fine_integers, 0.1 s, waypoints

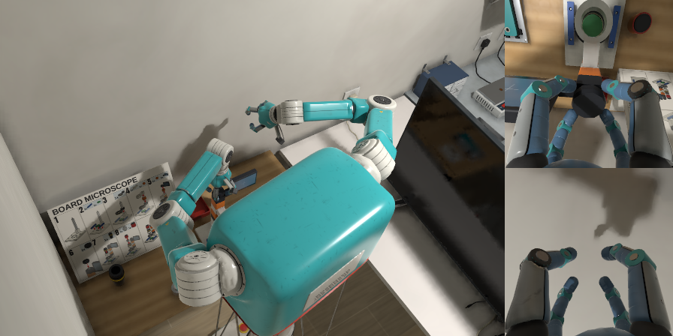R 488 -285 1171, 71 0 -70, 56 60 57, 44, tips 0 -29 123, 29 0 123, 0 29 123, -29 0 123. L 411 -70 1004, 0 -2 -100, -66 76 -1, 46, tips 0 29 123, 29 0 123, 0 -30 123, -29 0 123. Base. Camera -352 557 2414, 43 -44 -79, -64 -77 8
48824,-28517,117124,10651,21450,4439,4382,0,-2865,12334,2929,0,12331,0,2856,12327,-2887,0,12300,41063,-6983,100436,10977,-29397,236,4563,0,2938,12275,2931,0,12267,0,-2965,12306,-2935,0,12284,0,0,0

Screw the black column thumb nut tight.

48840,-28486,117084,10649,21450,4435,4428,0,-2913,12356,2921,0,12336,0,2925,12337,-2897,0,12306,41048,-6987,100503,14361,-27913,235,4634,0,2990,12274,2911,0,12260,0,-3005,12301,-2947,0,12279,-86,-1,0
